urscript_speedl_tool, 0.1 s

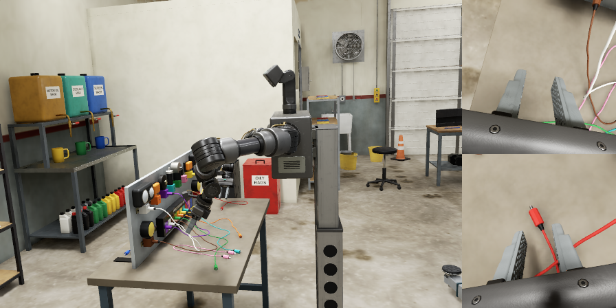R -87 713 2491, -22 79 -57, -94 0 35, 33. L -207 601 1639, -50 87 7, 15 0 99, 33. Base. Camera 1584, -1 17 98, 100 5 0

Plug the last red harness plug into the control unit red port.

speedl(in_tool([-0.005, -0.001, 0.006, 0.03, -0.04, -0.04]), a=5) # right
rq_move(180) # right
speedl(in_tool([0.000, 0.000, 0.000, 0.00, 0.00, 0.00]), a=5) # left
rq_move(180) # left
set_base([0.000, 0.000, 0.00])
